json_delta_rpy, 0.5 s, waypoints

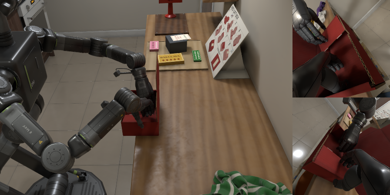R 522 -107 935, 22 3 -98, 16 98 6, 51, tips 15 15 125, 20 83 125, 4 79 125, -12 80 122, -27 81 109. L 533 57 880, 21 9 -97, -11 99 7, 37, tips 15 -21 124, 21 -73 125, 3 -73 126, -12 -74 122, -28 -76 109. Base. Camera 581 -1081 1746, -3 81 -58, 100 0 -5

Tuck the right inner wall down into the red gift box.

{"right": {"position": {"x": 21.5, "y": 1.5, "z": -21.2}, "rotation": {"roll": -2.7, "pitch": -12.9, "yaw": 5.7}, "grip": 0.51, "thumb": {"thumb_x": 0.0, "thumb_y": 1.0, "thumb_z": -0.5}, "index": {"index_x": 0.7, "index_y": -5.2, "index_z": 0.0}, "middle": {"middle_x": -0.1, "middle_y": 0.5, "middle_z": 0.3}, "ring": {"ring_x": 0.0, "ring_y": -0.2, "ring_z": 0.0}, "little": {"little_x": -0.1, "little_y": -0.1, "little_z": 0.0}}, "left": {"position": {"x": -1.5, "y": 1.1, "z": -15.0}, "rotation": {"roll": 0.9, "pitch": 0.6, "yaw": -0.1}, "grip": 0.57, "thumb": {"thumb_x": -1.0, "thumb_y": 3.5, "thumb_z": 0.0}, "index": {"index_x": 2.9, "index_y": -26.9, "index_z": -0.5}, "middle": {"middle_x": 0.0, "middle_y": -0.1, "middle_z": 0.0}, "ring": {"ring_x": 0.0, "ring_y": 0.3, "ring_z": 0.0}, "little": {"little_x": -0.1, "little_y": -0.1, "little_z": 0.0}}, "base": {"forward": 0.0, "left": 0.1, "turn_left": 0.0}}
